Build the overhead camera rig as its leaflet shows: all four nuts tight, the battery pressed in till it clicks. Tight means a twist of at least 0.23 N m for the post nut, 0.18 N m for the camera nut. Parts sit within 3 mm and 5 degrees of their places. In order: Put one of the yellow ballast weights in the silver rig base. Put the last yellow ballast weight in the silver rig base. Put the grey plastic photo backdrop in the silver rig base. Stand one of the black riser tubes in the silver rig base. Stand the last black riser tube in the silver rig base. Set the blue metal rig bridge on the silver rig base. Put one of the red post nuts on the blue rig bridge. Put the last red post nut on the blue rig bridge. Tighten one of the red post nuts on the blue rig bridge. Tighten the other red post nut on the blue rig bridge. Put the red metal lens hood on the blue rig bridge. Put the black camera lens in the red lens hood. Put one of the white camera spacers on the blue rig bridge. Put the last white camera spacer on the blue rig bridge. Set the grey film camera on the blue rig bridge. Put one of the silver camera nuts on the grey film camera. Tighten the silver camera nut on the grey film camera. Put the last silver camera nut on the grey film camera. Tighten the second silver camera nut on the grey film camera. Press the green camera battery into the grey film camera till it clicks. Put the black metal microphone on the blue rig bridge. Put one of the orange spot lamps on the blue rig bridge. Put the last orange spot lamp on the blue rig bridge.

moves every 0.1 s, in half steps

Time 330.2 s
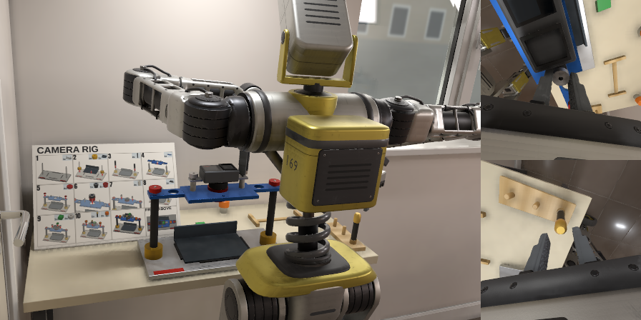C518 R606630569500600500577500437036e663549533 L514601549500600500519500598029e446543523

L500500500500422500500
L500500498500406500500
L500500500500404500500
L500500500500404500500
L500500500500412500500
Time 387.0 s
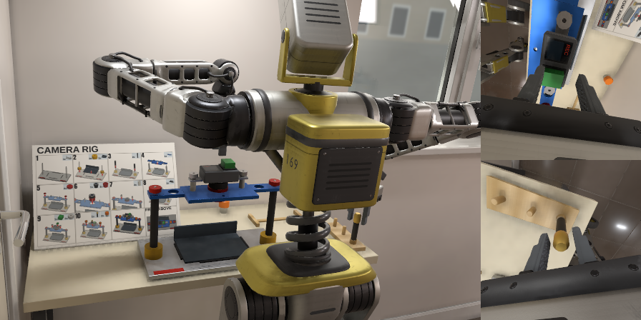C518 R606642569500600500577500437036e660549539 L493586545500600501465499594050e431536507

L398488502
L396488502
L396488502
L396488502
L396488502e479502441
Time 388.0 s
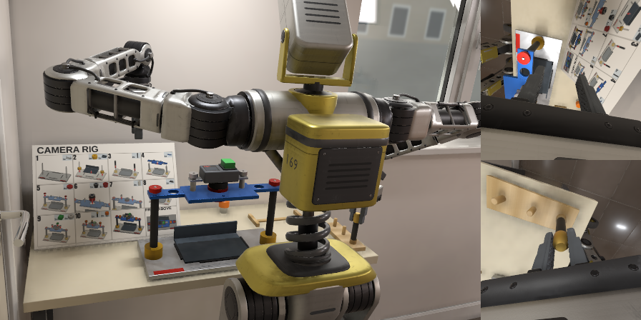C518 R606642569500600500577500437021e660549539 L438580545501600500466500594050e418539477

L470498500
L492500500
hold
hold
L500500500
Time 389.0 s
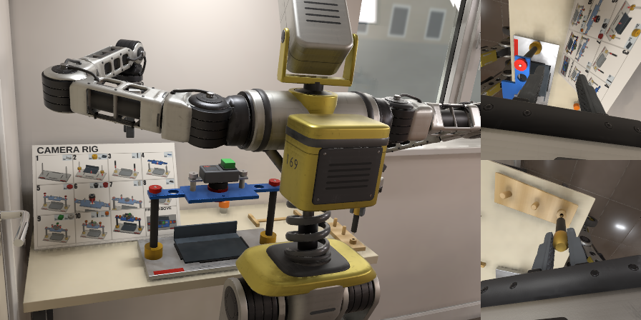C518 R605634569500600500579500438021e662549536 L434579545500600500466500594050e418539476

R467432488500490498500
R453420483500486498500
R447414481500484500500
R449414481500482500500
R449416481498482500500
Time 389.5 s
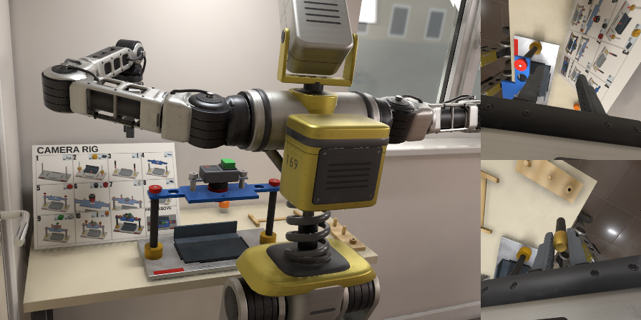C518 R592611564500600501587500450021e660546539 L434579545500600500466500594050e418539476

R445418479498484500500
R439422477498484500500
R430430474498482500500
R420446470500480502500
R414462467500480502500
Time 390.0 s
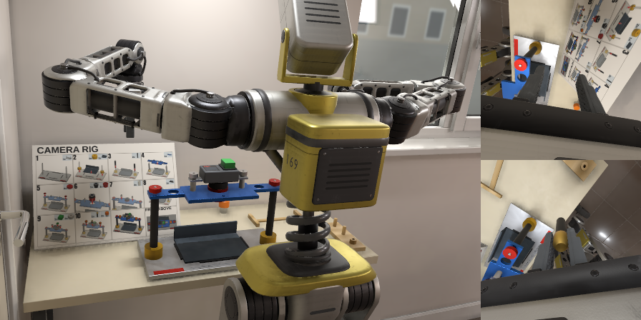C518 R573593556500600501594500466021e648537555 L434579545500600500466500594050e418539476

R408478465500482502500e406454569
R404490465498484500500
R404498465498484500500
R404500463500482502500
R404500463500482502500
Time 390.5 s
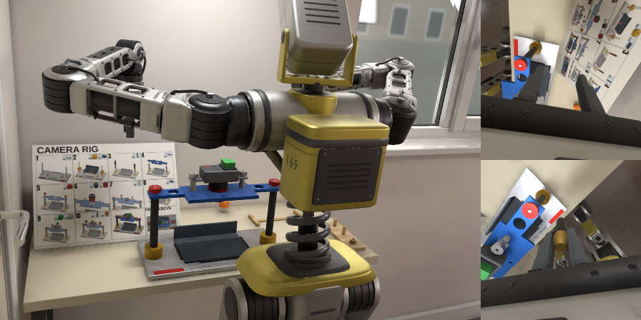C518 R547590546501600500598499482021e617527571 L434579545500600500466500594050e418539476

R402500463500484502500
R402502465500484502500
R404502465500484502500e386490500
R404500465498484502500
R404500465500484502500
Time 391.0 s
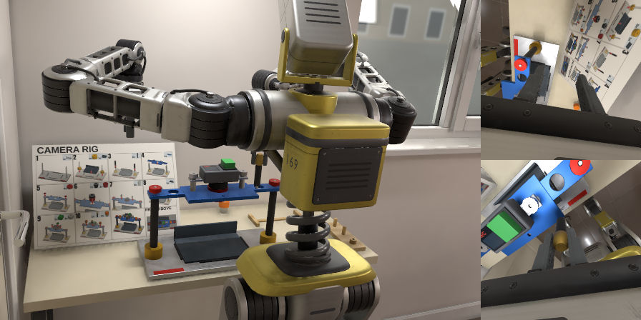C518 R521590535500600500600500498021e584525573 L434579545500600500466500594050e418539476

R404500465500484502500
R408500467500484502500
R426500474500486502500
R449500483500490502500
R473500491
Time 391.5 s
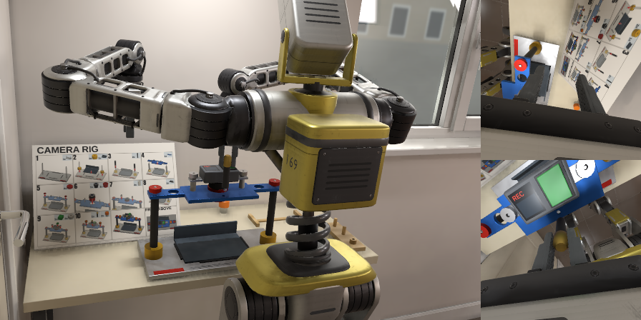C518 R501591527500600500599500510021e562526567 L433579545500600500466500594050e418539476

R492500498
R498500502500500500500
R500500502
R500502502
R501510512
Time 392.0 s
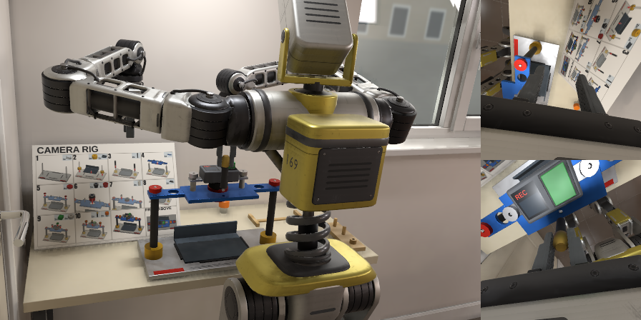C518 R501591528500600500599500510021e561526566 L434579545500600500466500594050e418539476

R501518520
R501518516
R500516508
R500514502
R500514500
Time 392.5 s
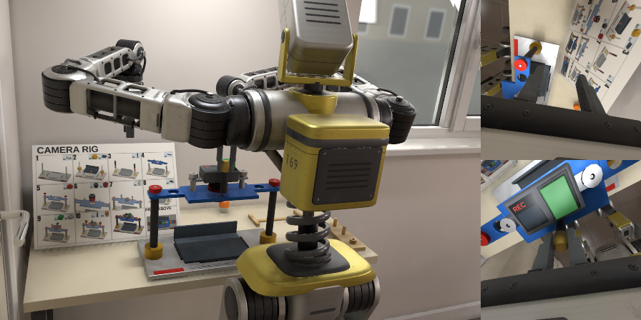C518 R501596530500600500599500510021e562529568 L434579545500600500466500594050e418539476

R500514500
R500514500
R500508500502500500500
hold
hold
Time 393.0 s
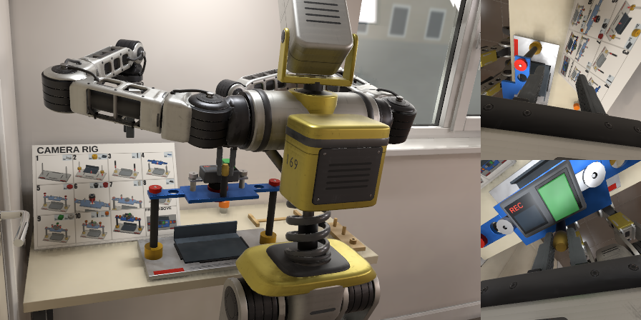C518 R501598530500600500599500510021e562530567 L434579545500600500466500594050e418539476

R500502502500500500515
R500502502500500500513
hold
hold
R500496500
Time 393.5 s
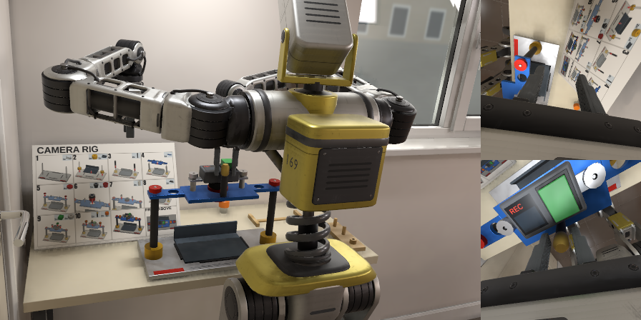C518 R501598531500600500599500510034e562530568 L434579545500600500466500594050e418539476

R500476500
R500456500
R504450506
R511458515500502500504
R526474541502504500500
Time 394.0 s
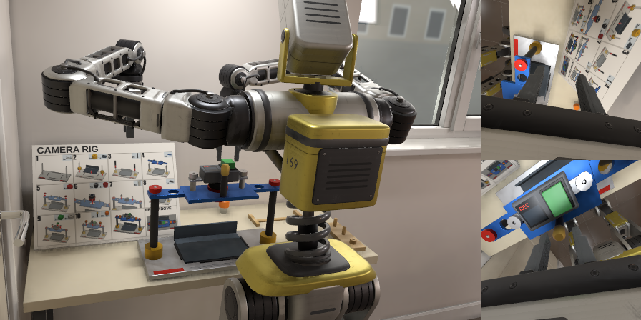C518 R503587533500600500600500509038e565525568 L433579545500600500466500594050e418539476

R544492566506506500500
R554500581506508500500
R559500589506510500500
R561500591506510500500
R561500593508510500500
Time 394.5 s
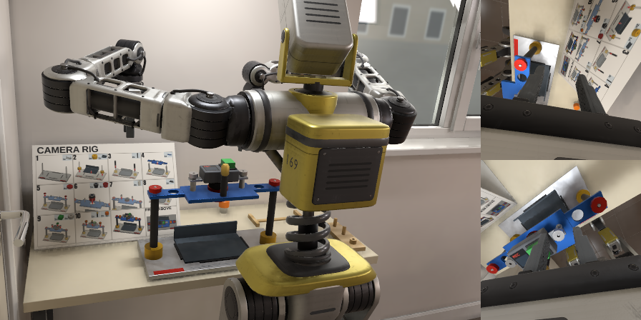C518 R518587557500600506600500501038e585525574 L434579545500600500466500594050e418539476

R561500593508510500504
R559500591506510500503
R559500591506510498500
R561500593508510498500
R561500593508510500500
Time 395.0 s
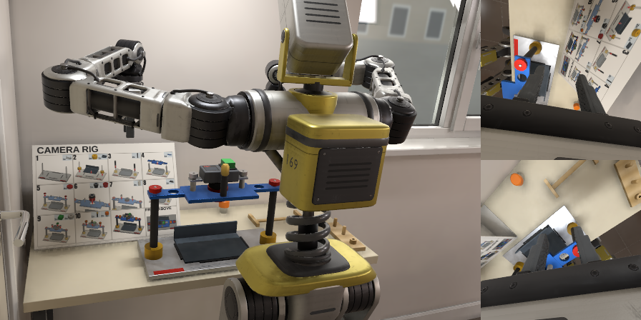C518 R534587583501599512600500491041e604527574 L434579545500600500466500594050e418539476

R561500591508510500503e550502491
R561500591508510500500
R561502591508510498500
R559516591508510498500
R557532587508512498503
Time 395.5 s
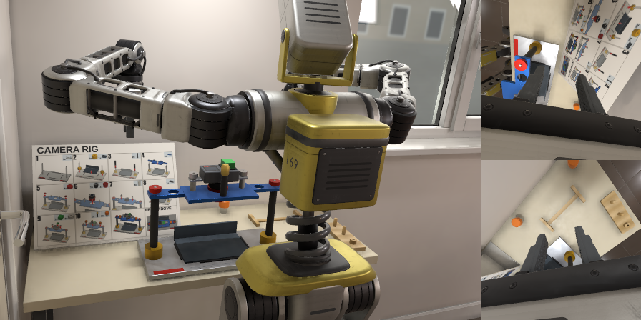C518 R551589608504598519598500481047e616530573 L434579545500600500466500594050e418539476

R552552577508512500500
R546570568508512500500
R537584556508510498500
R531592548508510498503
R528594545508510498500e488534507
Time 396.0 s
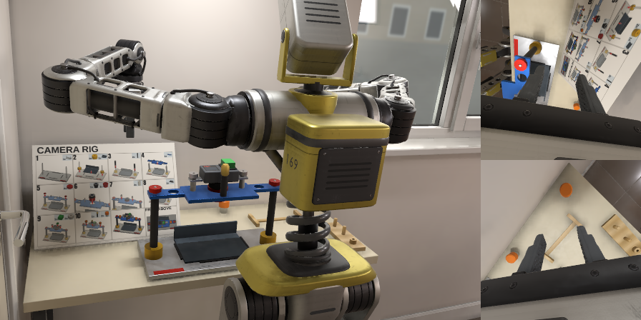C518 R562611625508597524596500471050e618540574 L434579545500600500466500594050e418539476

R528594543508510498500
R526594543508510500500
R528596543506510500503
R528596543506510498500
R524592541508508498500
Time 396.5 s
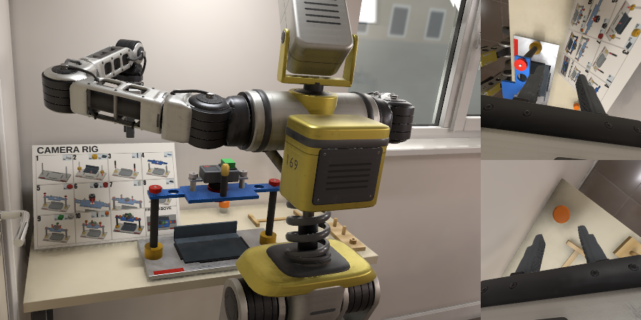C518 R570637637513595529593499462053e611553575 L434579545500600500466500594050e418539476

R518576533506506500500
R513554525504506500500
R505526514504504500500
R500508502
hold
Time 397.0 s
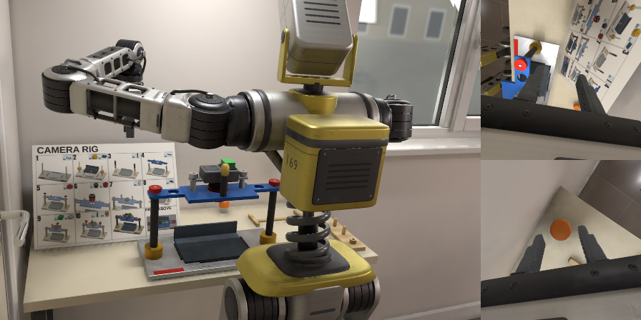C518 R573647642514594531591500459053e606561575 L434579545500600500466500594050e418539476

hold
R498514504
R498528506
R500538508
R503538510
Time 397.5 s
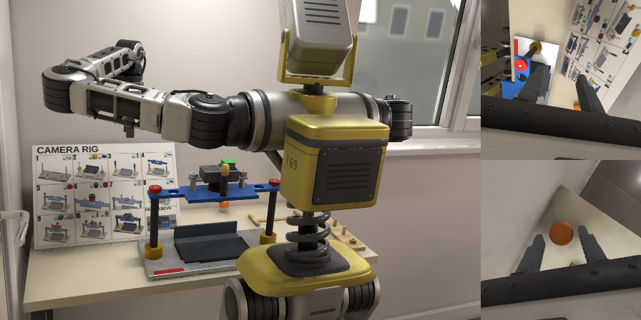C518 R573653643514594531591500459053e603565575 L434579545500600500466500594050e418539476

R502530508
R502520504
R502510502
hold
hold
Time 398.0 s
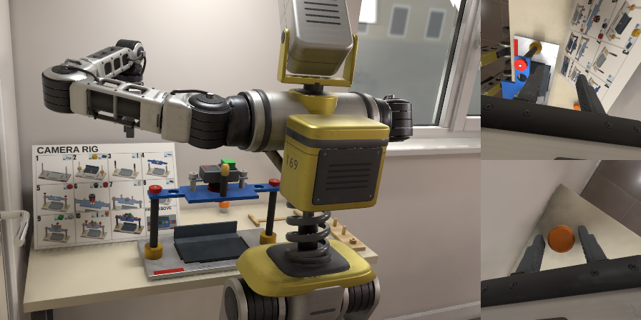C518 R573657644514594531591500459053e599569574 L434579545500600500466500594050e418539476

R500500500500500500477
hold
hold
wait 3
R498476498500500500490
R496448492
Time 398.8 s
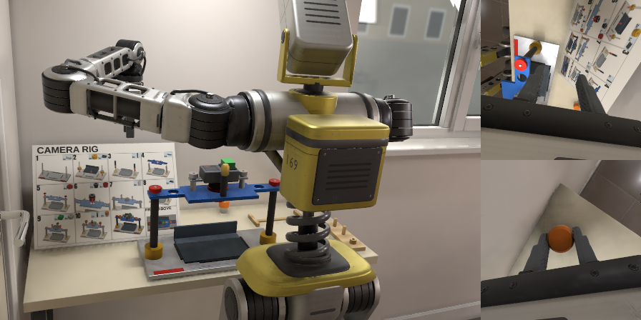C518 R573656644514594531591500459037e601567574 L434579545500600500466500594050e418539476

R489426479
R482414465
R478408459e540434502
R478408457e534436498
R478408457498500500500e528444496 Le500500500
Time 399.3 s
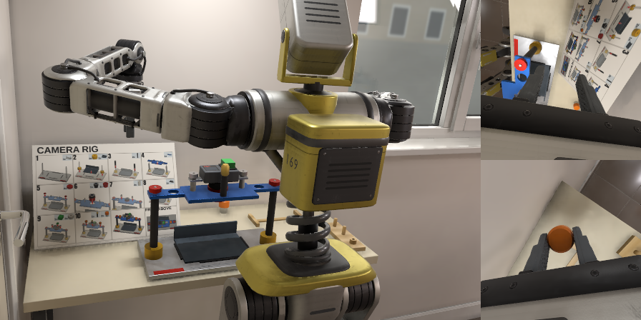C518 R569632635514594532591501459037e612551575 L434579545500600500466500594050e418539476

R478408457e522448495
R476408455
R473412451
R469422444
R462434432
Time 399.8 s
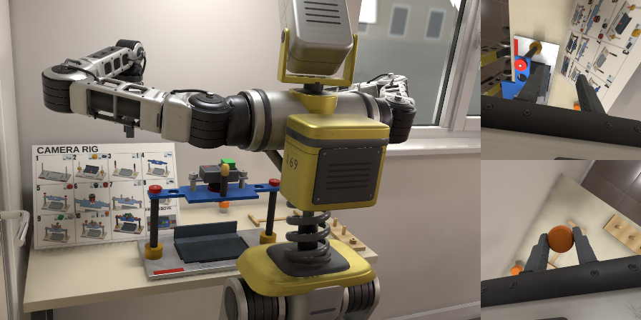C518 R562607621514594532591501459037e617538573 L434579545500600500466500594050e418539476

R456452420
R451470413
R449488411
R449498409e464488508
R449500409e456486508
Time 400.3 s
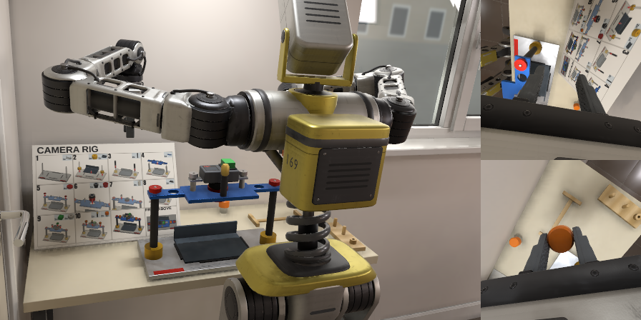C518 R549600598514594532591500459037e612533574 L434579545500600500466500594050e418539476

R451500409
R451500407
R451500409
R449500409
R449502409
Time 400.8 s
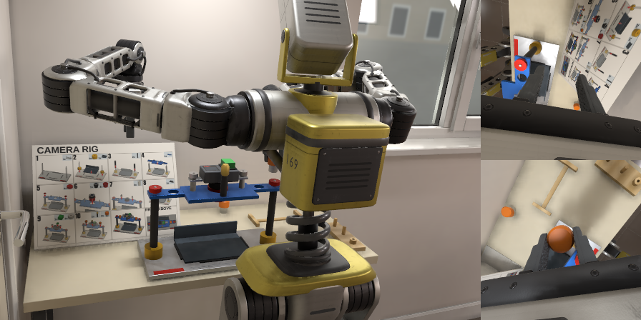C518 R536600572514594532591500459037e595532576 L434579545500600500466500594050e418539476

R451500409
R453500412e417492488
R462500430e429494486
R473500451
R487500475
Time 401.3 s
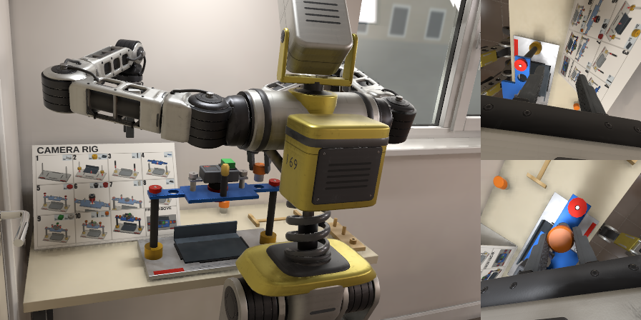C518 R525600551514594531591500459037e576531573 L433579545500600500466500594050e418539476

R496500492
hold
hold
R507510514
R511520523502500500500
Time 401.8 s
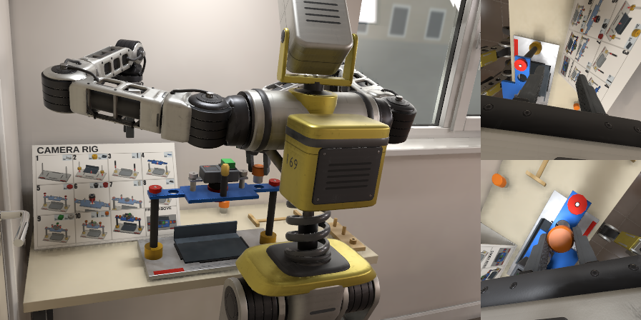C518 R525602552514594531591500459037e576531573 L433579545500600500466500594050e418539476

R509522518
R504520508
R502518502
R500518500
R500522500
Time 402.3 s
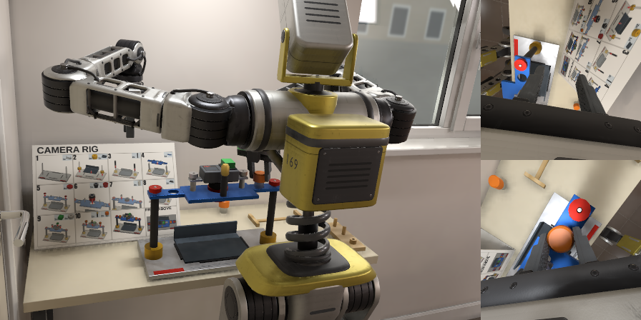C518 R526607554514594532591500459037e577534574 L434579545500600500466500594050e418539476

R500524500
R500522500
R500516500
R500508500
hold
hold
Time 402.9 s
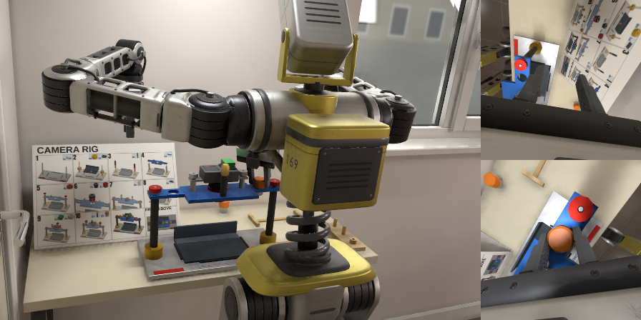C518 R526611554514594532591500459037e576537574 L434579545500600500466500594050e418539476

R500504500500500500515
R500504500500500500505
hold
hold
hold
hold
